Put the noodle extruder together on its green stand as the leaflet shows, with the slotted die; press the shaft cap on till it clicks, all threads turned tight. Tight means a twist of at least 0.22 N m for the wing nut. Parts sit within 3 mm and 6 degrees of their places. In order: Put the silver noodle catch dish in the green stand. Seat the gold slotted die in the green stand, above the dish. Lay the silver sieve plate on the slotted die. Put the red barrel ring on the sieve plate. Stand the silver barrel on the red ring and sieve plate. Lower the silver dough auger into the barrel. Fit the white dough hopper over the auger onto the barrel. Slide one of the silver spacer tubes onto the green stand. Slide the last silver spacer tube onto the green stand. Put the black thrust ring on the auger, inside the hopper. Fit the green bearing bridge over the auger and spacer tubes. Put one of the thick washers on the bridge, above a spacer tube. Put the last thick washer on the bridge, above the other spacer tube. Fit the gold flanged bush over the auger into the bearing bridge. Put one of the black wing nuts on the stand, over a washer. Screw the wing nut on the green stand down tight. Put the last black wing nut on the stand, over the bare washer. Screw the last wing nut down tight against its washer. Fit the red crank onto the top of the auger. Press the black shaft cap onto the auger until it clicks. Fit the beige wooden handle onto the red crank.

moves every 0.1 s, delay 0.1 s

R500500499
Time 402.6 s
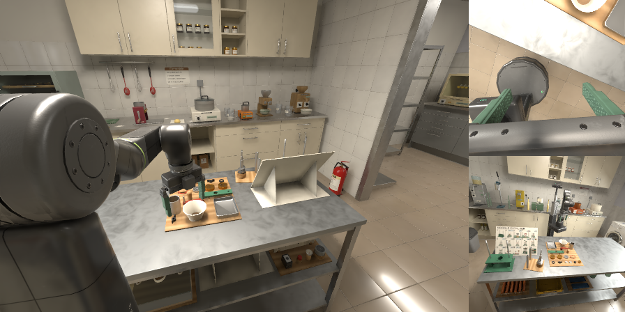C525 R465606372500600500573500569110e462521283 E457525

R500497499
R499492499e500492500
R499485499e500484500
R500479499e500479500
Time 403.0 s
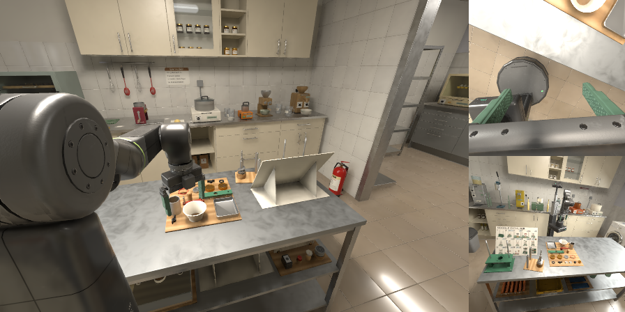C525 R465606372500600500573500569110e462521283 E457525

R500474500e500479499
R500474500e500479499
R499478499e500479499
R499480499e500479500
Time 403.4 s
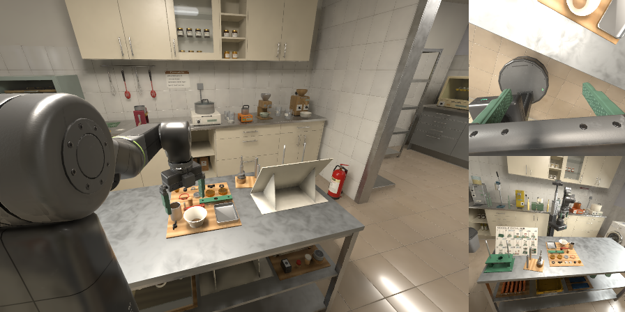C525 R465604372500600500573500569110e462521283 E457525

R500479499e500479500
R500478499e500479500
R500479499e500479500
R500480499e500479500
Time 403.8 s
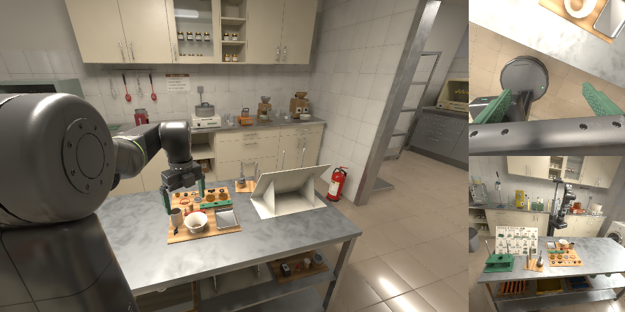C525 R465604372500600500573500569110e462521283 E457525

R500481499e500479500
R499485499e500479502
R499492499e500487501
hold
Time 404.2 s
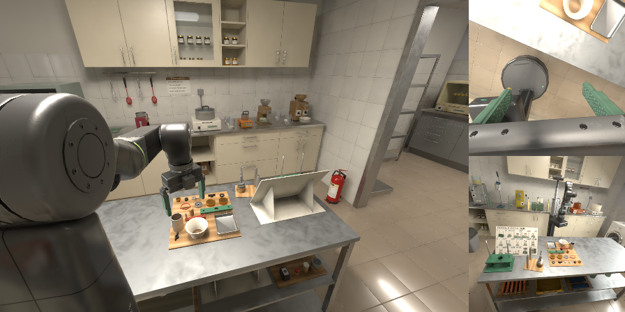C525 R465606372500600500573500569110e462521284 E457525

hold
hold
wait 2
E492512
E476535
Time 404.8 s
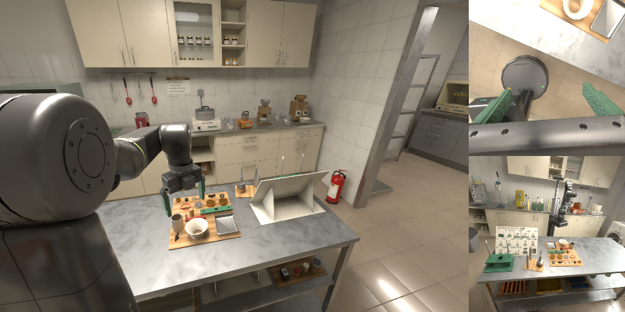C525 R465606372500600500573500569110e462521283 E457525

E460559
E455567
E465553
hold
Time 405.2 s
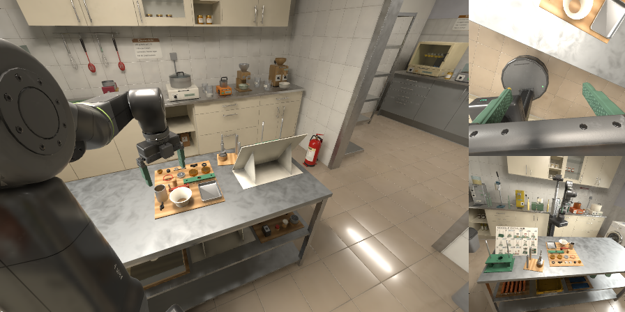C538 R443600365500600500561500579110e453515277 E448538

hold
hold
hold
hold
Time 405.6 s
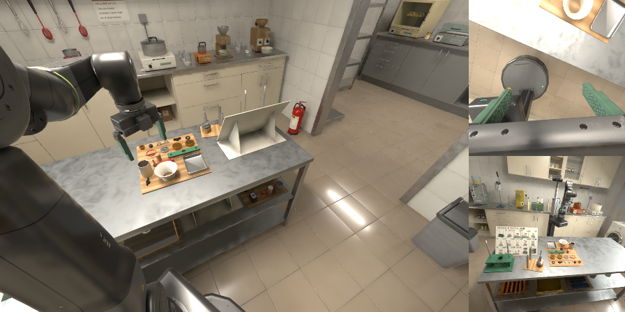C542 R437599362500600500558500582110e451514275 E445542

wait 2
B500498500
B499495498
B499490497
B498484496
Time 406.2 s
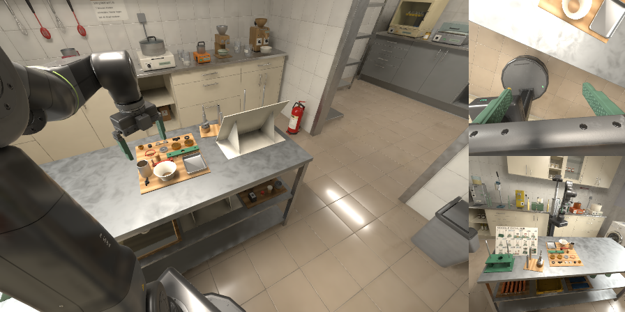C542 R437599362500600500558500582110e451514275 E445542

B497478494
B496474492
B496470491
B496465490
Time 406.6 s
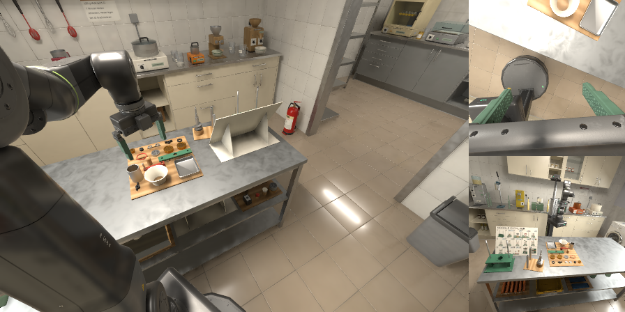C542 R437599362500600500558500582110e451514275 E445542

B495460489
B494456488
B494452487
B493449486
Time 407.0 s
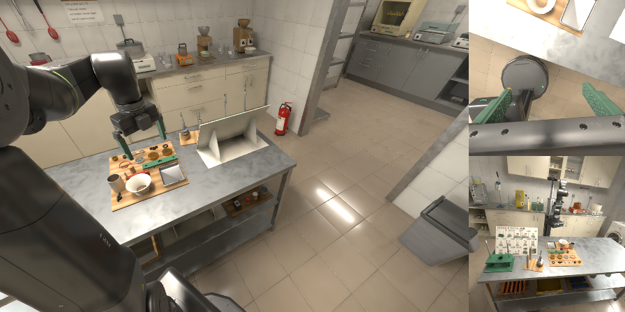C542 R437599362500600500558500582110e451514275 E445542

B492445484
B492442483
B492439483
B491436482
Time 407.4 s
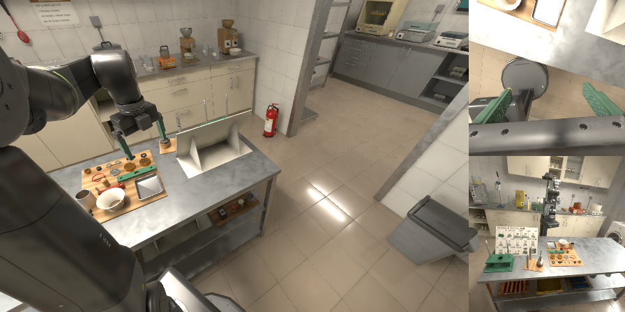C542 R437599362500600500558500582110e451514275 E445542

B490433481
B490431480
B490430480
B490429480
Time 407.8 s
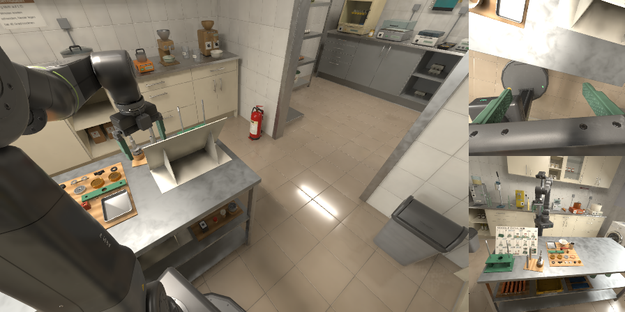C542 R437599362500600500558500582110e451514275 E445542

B490427480
B490426479
B490426479
B489427479
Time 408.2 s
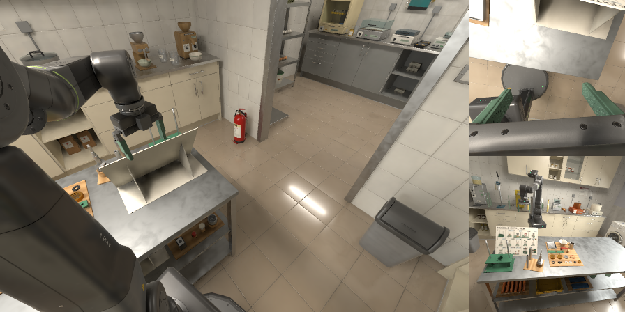C542 R437599362500600500558500582110e451514275 E445542

B489427479
B490427479
B490428480
B490430481
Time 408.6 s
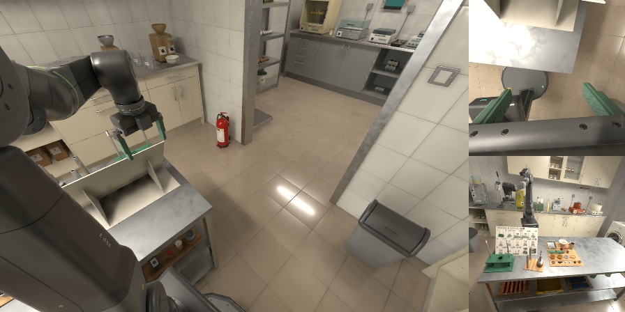C542 R437599362500600500558500582110e451514275 E445542

B491432481
B491434481
B491436482
B491438482
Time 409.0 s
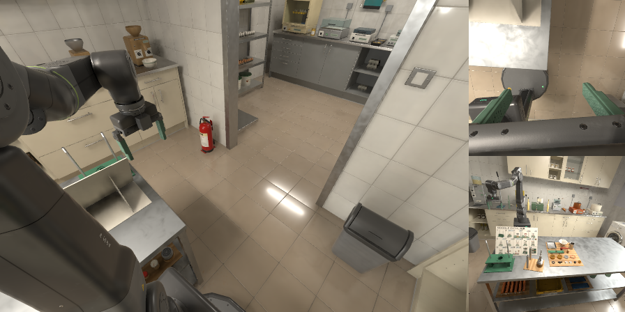C542 R437599362500600500558500582110e451514275 E445542

B492441483
B492445484
B493449486
B494453487
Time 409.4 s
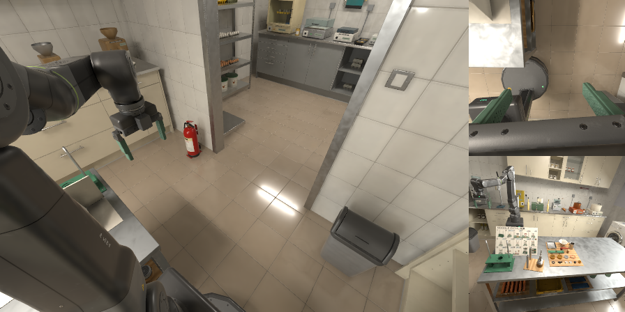C542 R437599362500600500558500582110e451514275 E445542

B494456488
B495460489
B495465490
B496470491
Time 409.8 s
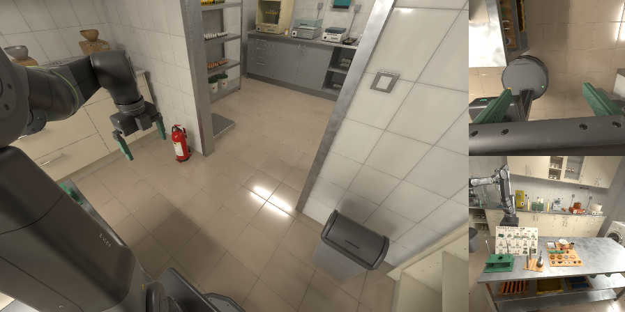C542 R437599362500600500558500582110e451514274 E445542

B497475493
B498479494
B498484495
B498489497
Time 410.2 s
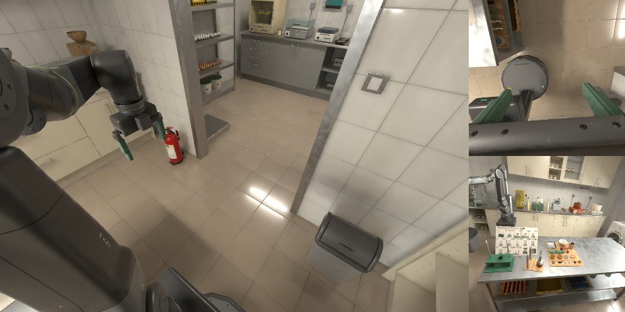C542 R437599362500600500558500582110e451514274 E445542

B499494499
B500497501
B500497506
B500493513
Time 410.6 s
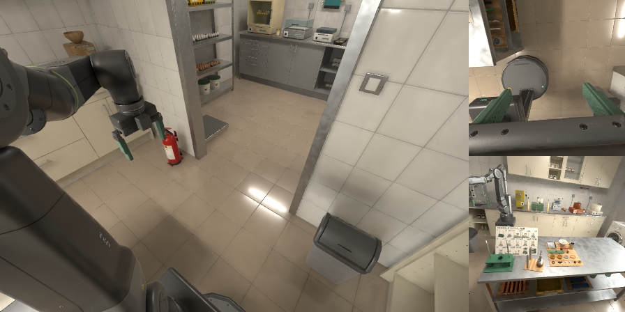C542 R437599362500600500558500582110e451514275 E445542

B500487520
B501482527
B501478534
B501475540
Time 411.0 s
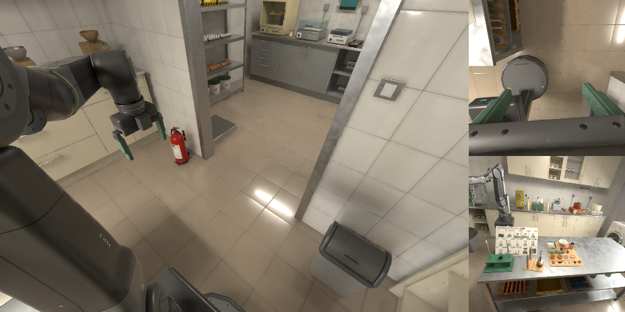C542 R437599362500600500558500582110e451514275 E445542

B501471546
B501467552
B502464558
B503461563
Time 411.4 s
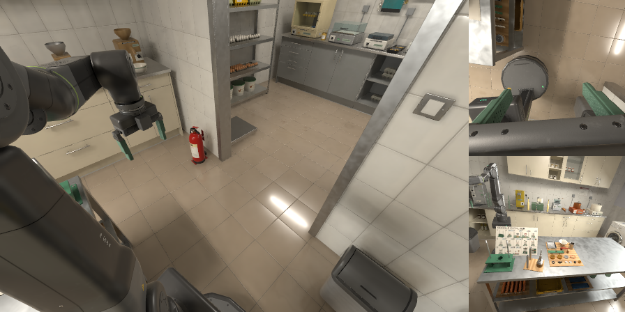C542 R437599362500600500558500582110e451514275 E445542

B503458567
B503455571
B503453574
B503451577
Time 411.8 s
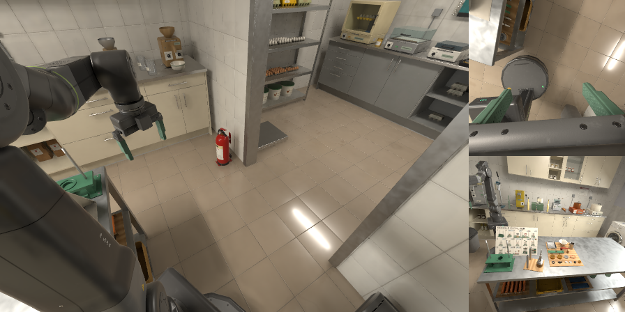C542 R437599362500600500558500582110e451514275 E445542

B503450580
B504449582
B504448584
B504447584
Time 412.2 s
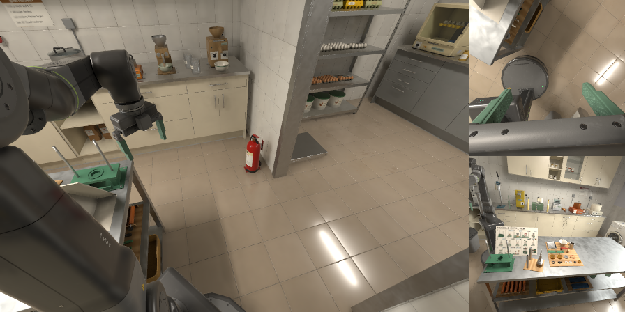C542 R437599362500600500558500582110e451514275 E445542

B504447584
B504447584
B504448583
B504449581
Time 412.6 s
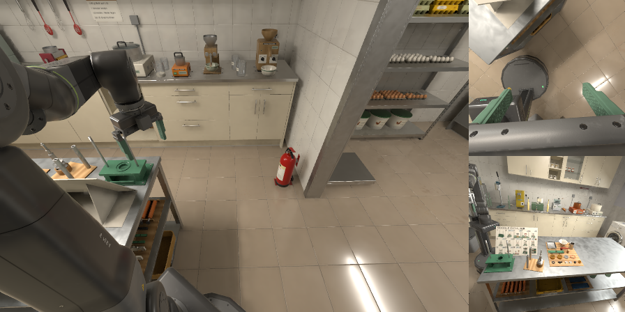C542 R437599362500600500558500582110e451514275 E445542

B504451578
B503452575
B503454572
B503457569
